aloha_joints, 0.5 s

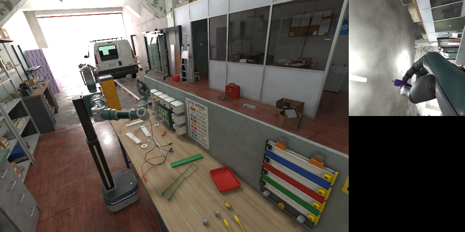R joints 56 100 -61 59 -132 -99 45, 320 -592 1492, -25 54 81, 92 39 2, 1, tips 16 36 124, 17 59 126, 7 45 63, -10 43 56, -22 42 51. Torso joints 798. Base. Camera 1 -1700 1763, 40 81 -44, 86 -49 -11
[0.983, 1.744, -1.059, 1.037, -2.306, -1.725, 0.788, 0.01, 0.016, 0.036, 0.124, 0.017, 0.059, 0.126, 0.007, 0.045, 0.063, -0.010, 0.043, 0.056, -0.022, 0.042, 0.051, 0.798, 0.000, 0.000, 0.000]

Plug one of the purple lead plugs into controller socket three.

[1.230, 1.446, -0.667, 0.849, -2.546, -1.777, 1.435, 0.00, 0.018, 0.053, 0.118, 0.019, 0.041, 0.118, 0.007, 0.045, 0.063, -0.011, 0.043, 0.056, -0.022, 0.042, 0.051, 0.798, 0.000, 0.000, 0.000]
